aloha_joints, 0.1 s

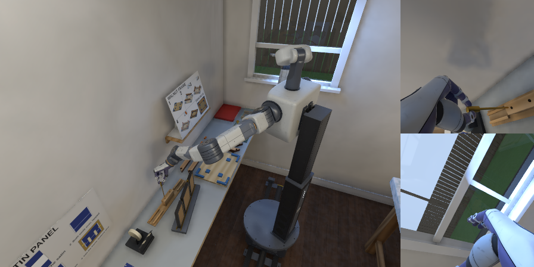R joints 33 15 29 143 -16 -96 102, 445 -498 637, 98 -20 5, -18 -93 -31, 96, tips 15 -12 123, 21 106 124, 4 106 125, -13 107 122, -28 104 102. L joints 59 85 -93 89 31 -54 62, 422 685 208, -26 41 -87, -84 -54 0, 1, tips 15 -36 124, 16 -59 125, 7 -44 63, -10 -42 56, -22 -41 51. Torso joints 890. Base. Camera -433 1087 1245, 60 -52 -61, -69 -72 -6
[1.024, 1.483, -1.615, 1.553, 0.539, -0.946, 1.079, 0.01, 0.015, -0.036, 0.124, 0.016, -0.059, 0.125, 0.007, -0.044, 0.063, -0.010, -0.042, 0.056, -0.022, -0.041, 0.051, 0.583, 0.257, 0.504, 2.491, -0.274, -1.674, 1.780, 1.00, 0.015, -0.012, 0.123, 0.021, 0.106, 0.124, 0.004, 0.106, 0.125, -0.013, 0.107, 0.122, -0.028, 0.104, 0.102, 0.890, 0.000, 0.000, 0.000]

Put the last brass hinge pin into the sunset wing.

[1.034, 1.506, -1.602, 1.580, 0.551, -0.961, 1.056, 0.01, 0.016, -0.044, 0.122, 0.017, -0.051, 0.123, 0.007, -0.045, 0.062, -0.010, -0.043, 0.056, -0.021, -0.042, 0.051, 0.582, 0.257, 0.506, 2.491, -0.273, -1.674, 1.780, 1.00, 0.015, -0.012, 0.123, 0.021, 0.106, 0.124, 0.004, 0.106, 0.125, -0.013, 0.107, 0.122, -0.028, 0.104, 0.102, 0.890, 0.000, 0.000, 0.000]
